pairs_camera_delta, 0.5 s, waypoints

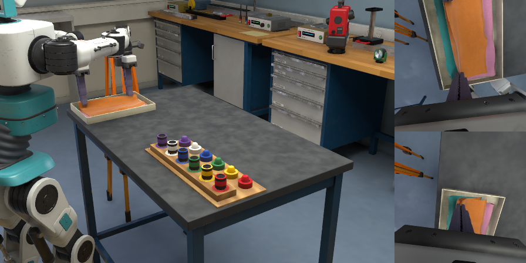R -298 -171 1999, 7 95 30, 53 22 -82, 2. L -474 -125 1898, 8 95 30, 52 22 -82, 2. Base. Camera 628, -2 -92 -39

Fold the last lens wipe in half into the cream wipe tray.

R: position x=-3 y=+3 z=+7 rotation rx=-0.5 ry=+0.2 rz=-0.4 grip=-2 | L: position x=-3 y=+3 z=+5 rotation rx=-0.3 ry=+0.2 rz=-0.3 grip=+2 | base forward=+0 left=+0 turn_left=+0.0
